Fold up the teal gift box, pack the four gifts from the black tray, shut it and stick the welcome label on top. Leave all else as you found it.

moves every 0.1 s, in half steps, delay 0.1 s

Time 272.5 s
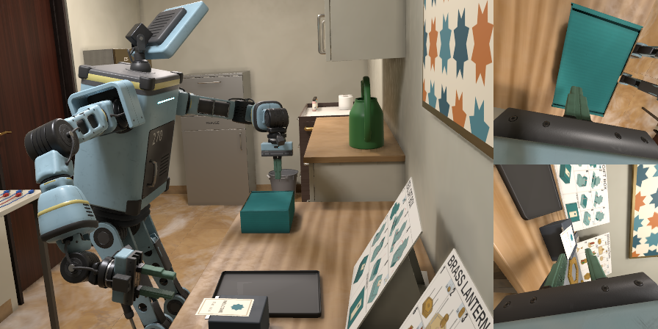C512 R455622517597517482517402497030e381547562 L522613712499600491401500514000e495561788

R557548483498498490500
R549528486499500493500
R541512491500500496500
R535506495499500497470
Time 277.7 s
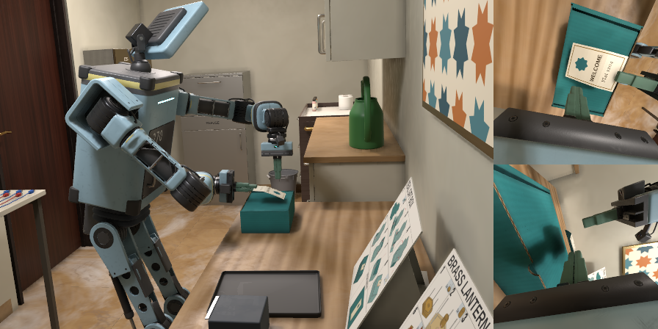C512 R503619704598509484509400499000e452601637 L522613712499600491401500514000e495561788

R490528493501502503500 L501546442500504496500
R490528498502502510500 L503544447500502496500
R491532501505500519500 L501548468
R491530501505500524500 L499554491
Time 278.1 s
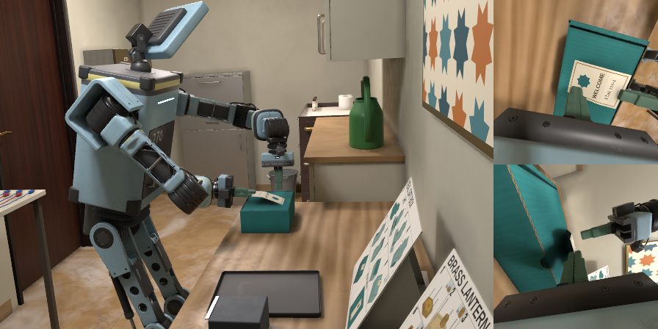C512 R501625703598512483512401498000e450604637 L523622701501600491401502516000e496565778

R493520501503500519500 L500542500
L500526500
L500512500
hold
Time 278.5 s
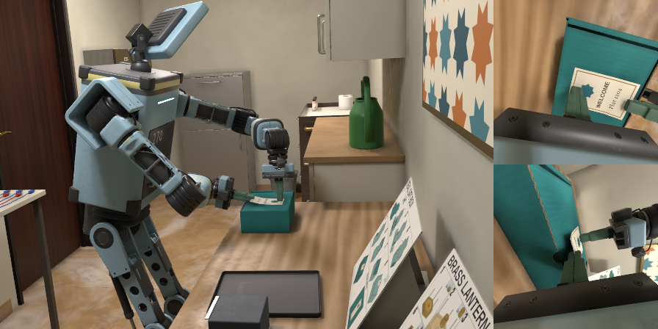C512 R500629703596524484524403496000e448605636 L523630699501600491401502516000e494570776

hold
R500496500500500500512
R499492502 L500508500
hold
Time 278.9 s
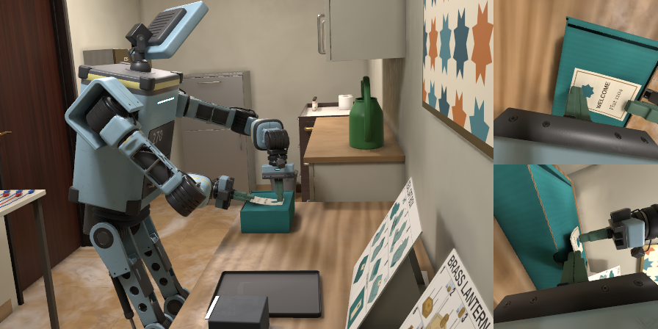C512 R500629703596524484524403496001e448605636 L523631699501600491401503516000e494570776

R494496500e504494500
R480496491e503496493
R469494480e499498482
R468492458500498500500e497496455
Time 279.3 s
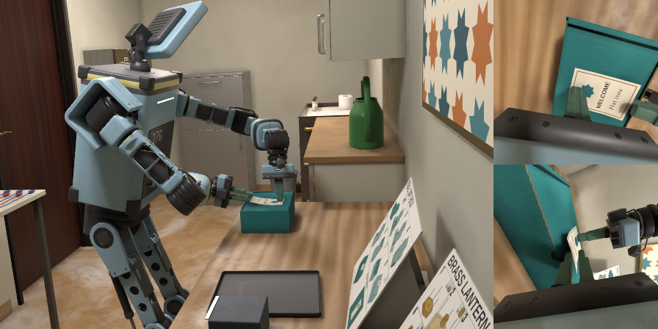C512 R498628703596524484524403496012e449604635 L523631699501600491401503516000e494570776

R480486435499494502500e499484426 L499508502
R499484410498492504500e498468397 L492508503
R516480396501492503500e493454382 L483508504500500500517
R531480391501492503500 L476508505
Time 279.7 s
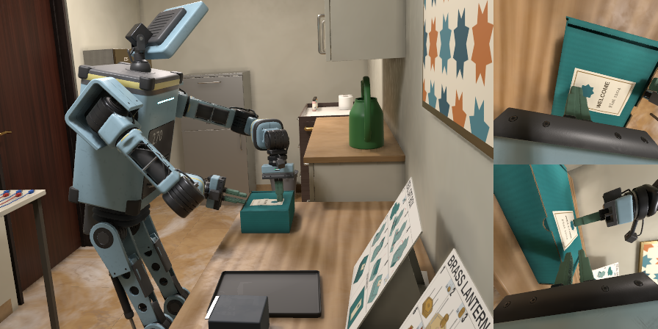C512 R493625689596526488526403497012e448601621 L522631699502600491401503516000e494570777

R541480393500494504500 L474508504501500503530
R546480391498496504500 L476510505
R545482399498496504500 L478510506500500500521
R526488437501496503500 L475510507
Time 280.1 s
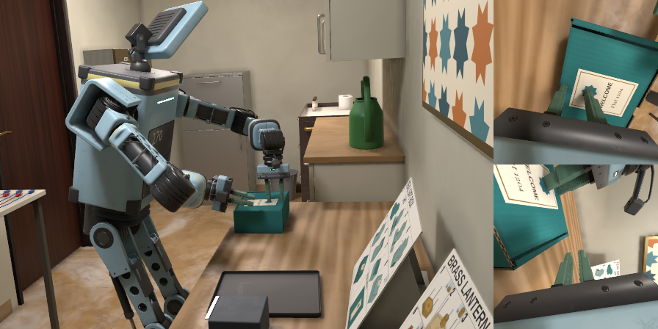C512 R500621669596528492528404498012e444588596 L519631700502600491401503516034e494570778

R509494480 L474510506501500503538
L475512507
L478512506500500500500e498500510
L485512505
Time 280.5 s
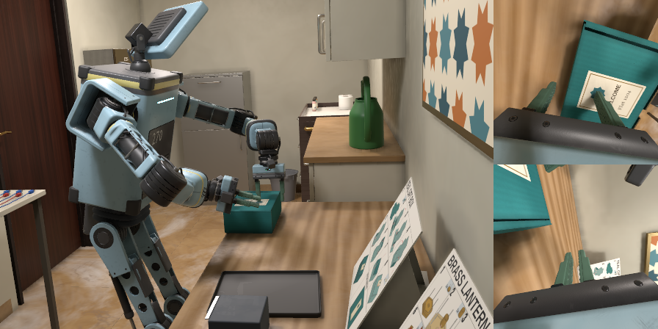C512 R504619658595529494529404498012e441582588 L514631701501600491401502516079e493571780

hold
L495512502500500496500
L495512502499500493500
hold
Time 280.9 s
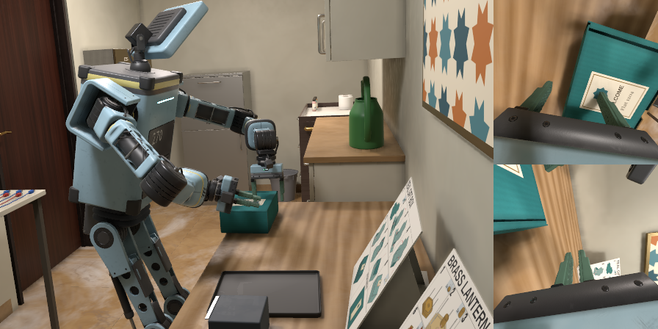C512 R504619658596529494529404498012e441582588 L513631701501600491401503516085e493570781

hold
L513514499
L530514495
L546514493
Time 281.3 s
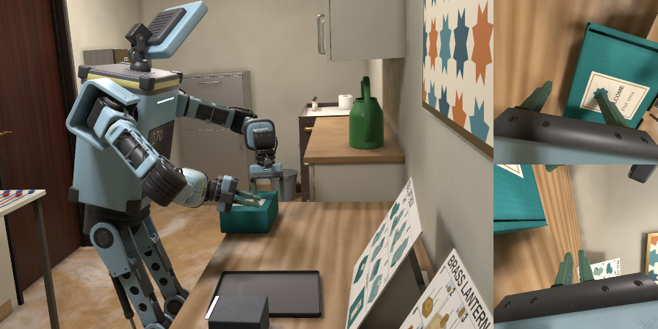C512 R504619658596529494529404498012e441582588 L513630701503599490401504516086e493570781

L553514492
L553512492
L551512493
L551512493
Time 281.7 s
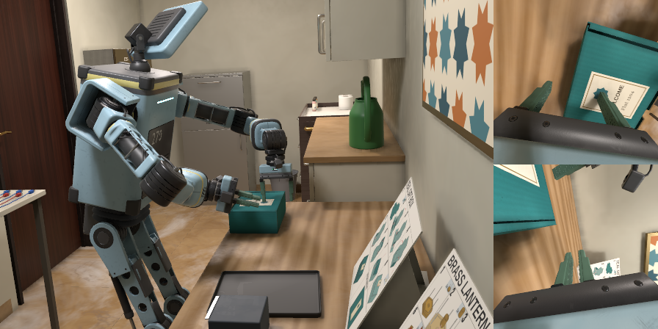C512 R504619658596529494529404498012e441582588 L522631699501600491401503516086e494570776

L549512492
L534512497
L515510500499500493460
L498492504500500494460
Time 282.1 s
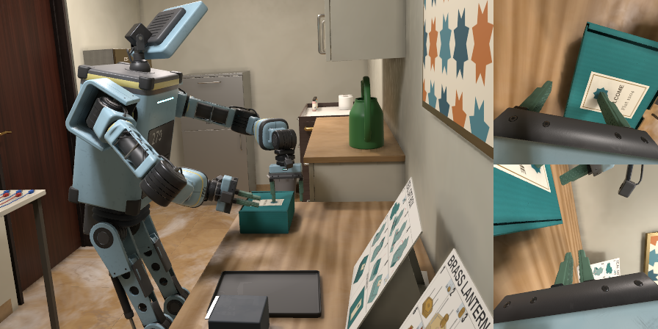C512 R504619658596529494529404498012e441582588 L530631697501600491401503516086e495569771

L482474507500502496460
L445470512498506499460
L417480517501508503460e497496544
L436494512501504503460e496498529
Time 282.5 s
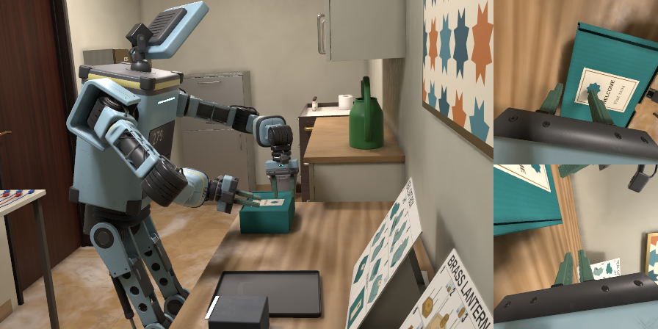C512 R505619658596529494529404498012e441582588 L524626699503600490402504518041e495568776

L476498505
hold
hold
hold
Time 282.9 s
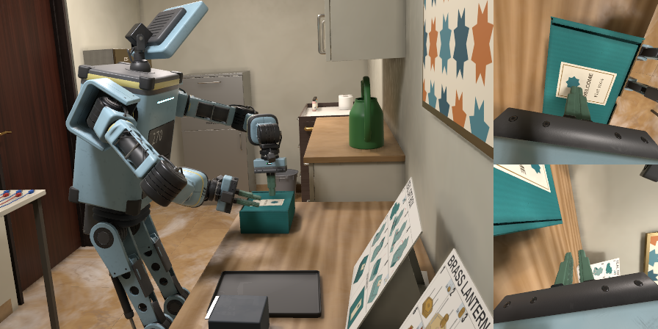C512 R504619658596529494529404498012e441582588 L516625701502600491402504520000e495567780

hold
L494514498501498503500
L488526497500496504500
L490532498
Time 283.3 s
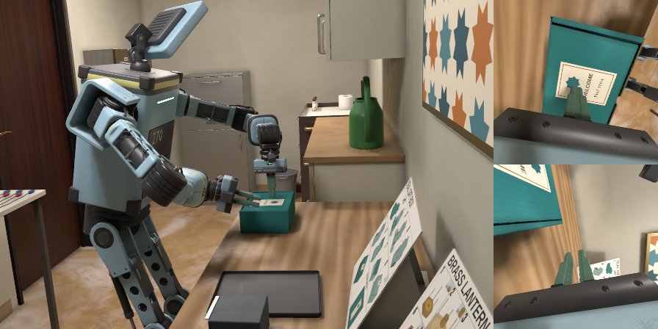C512 R504619658596529494529404498012e441582588 L516626700501600491402503519000e494568780

L498528499
L500518500
hold
L500496500
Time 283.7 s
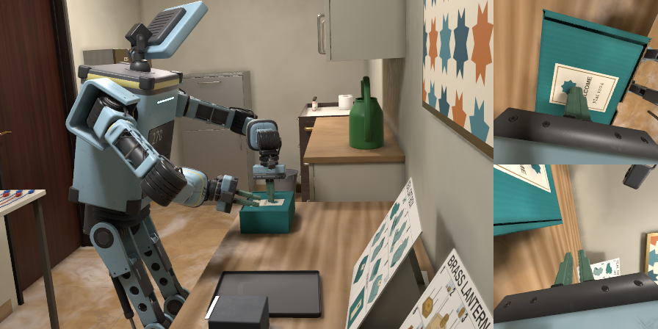C512 R504619658596529494529404498012e441582588 L515631700500600491402502518000e494570779

L497486501
L481484503
L467494506
L474512506
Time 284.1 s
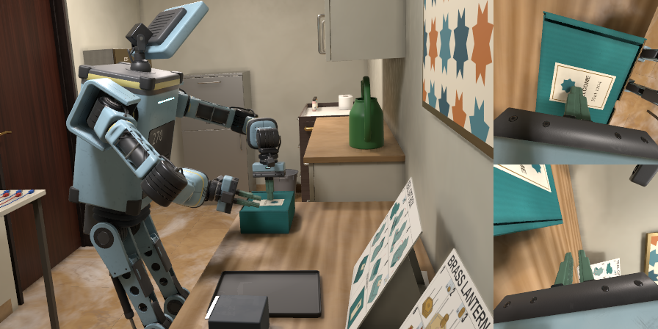C512 R505619658596529494529404498012e441582588 L513629700500600491402502518000e494570780

L490524502
L498518499
hold
L501496498
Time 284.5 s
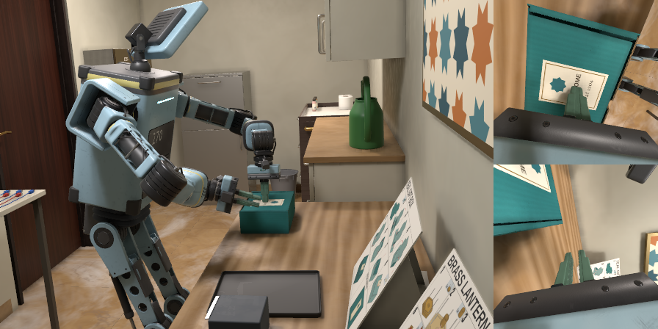C512 R504619658596529494529404498012e441582588 L510631701500600491402502518000e493571781

L496484498
L482482501
L467494506
L474514506
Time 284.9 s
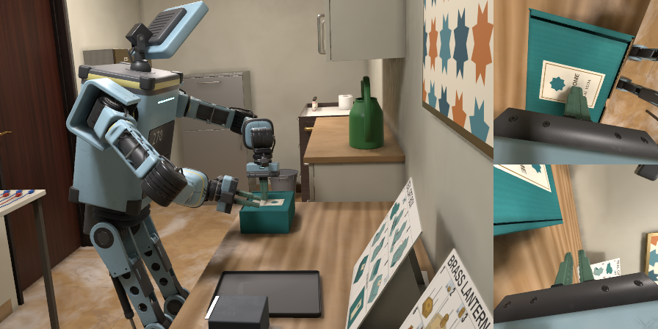C512 R505619658596529494529404498012e441582588 L508629701500600491402502518000e493571782

L490524502
L499518502
L500504500
L500494500e504490500
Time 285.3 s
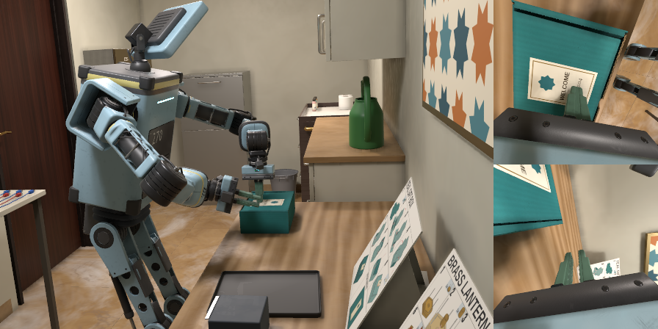C512 R504619658596529494529404498012e441582588 L505631702500600491402502518000e492572783

L497482501
L483482504
L469494506
L474514504
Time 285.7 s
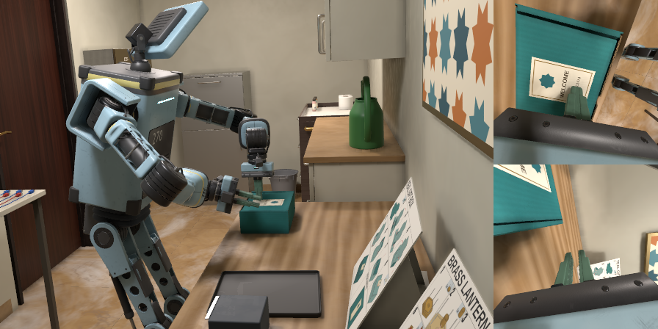C512 R504619658596529494529404498012e441582588 L503629702500600491402502518000e493571784

L491524501
L498518499
L500506500
hold
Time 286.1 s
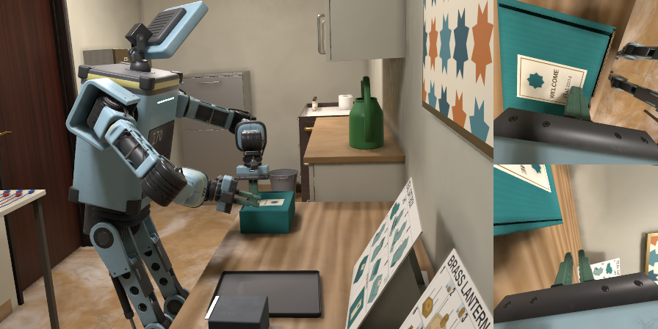C512 R504619658596529494529404498012e441582588 L500631703500600491402502518000e492572784

hold
L500508500
L500510500
hold
L502504501500500500540
L508468512500498500540
R503500499500500500540 L515428530499494502540
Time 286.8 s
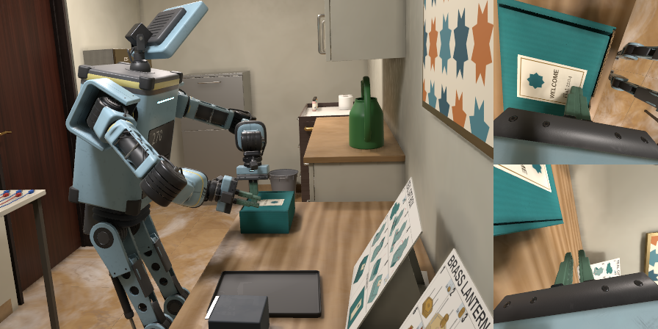C512 R504619658595529494529404498012e441582588 L500631703500600491402502518004e492572784

R500498500500500500540 L527422564497490503540
R500500500500500500540 L534444595496486505540
R499500502 L540456610496484505539
L542458611494484504500e465462598
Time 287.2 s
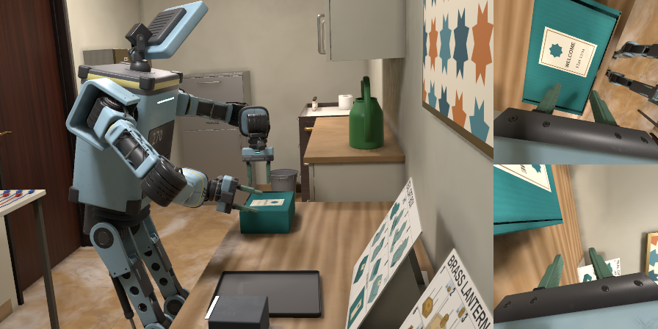C512 R504619658595529494529404498049e441582588 L505618716499599489401500511055e491566797

L542458611494484504500
L540458610496484505500
L540456610496484505500
L537462602496486505500
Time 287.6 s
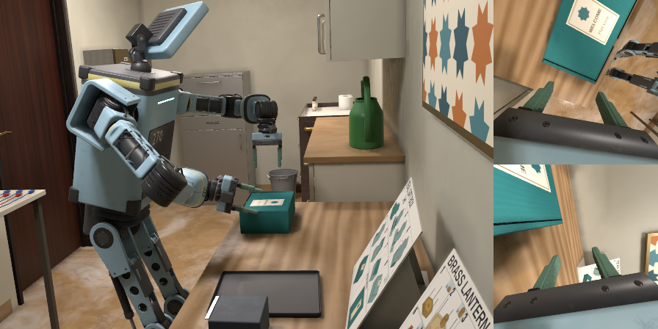C512 R504619658596529494529404498060e441582588 L515607743498599485400497498079e482558817

L524478567498490504500
hold
hold
hold
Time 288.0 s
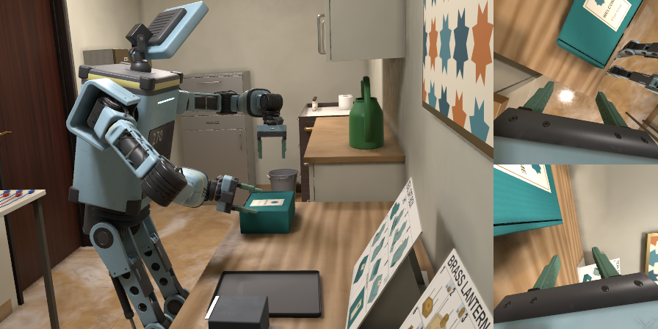C512 R504619658596529494529404498060e441582588 L519603754496598483400495492079e475555826

L500500500
hold
hold
hold
